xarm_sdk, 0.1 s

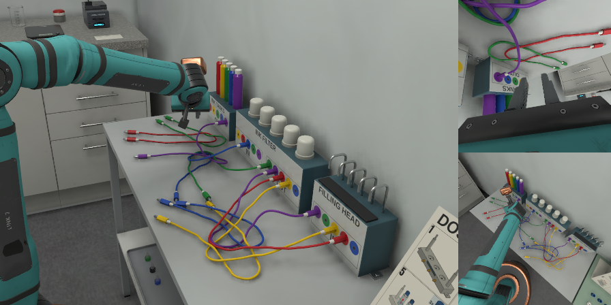R 582 436 118, 19 67 -71, -96 27 0, 26. Camera 240 -906 710, 29 84 -46, 95 -32 2
arm.set_servo_cartesian([581.7, 435.7, 118.5, -179.7, 44.5, -105.3])
arm.set_gripper_position(203)

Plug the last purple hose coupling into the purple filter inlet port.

arm.set_servo_cartesian([566.1, 429.9, 119.0, -180.2, 44.4, -92.1])
